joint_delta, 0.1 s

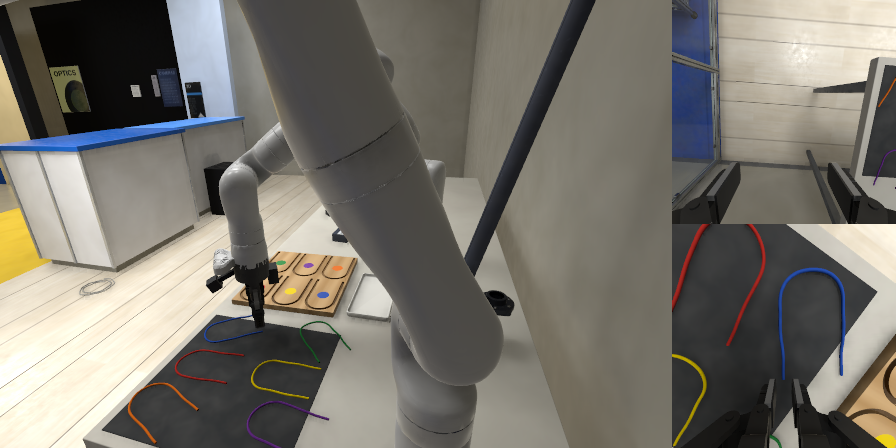R joints 66 50 34 88 -32 52 7, 428 55 51, 0 0 -100, 48 -88 0, 17. L joints -24 27 18 88 -9 67 -137, 446 606 228, 0 0 -100, 0 -100 0, 85. Camera 97 656 524, 21 -91 -36, -98 -21 -4

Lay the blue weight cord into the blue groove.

R491520488497492482506500
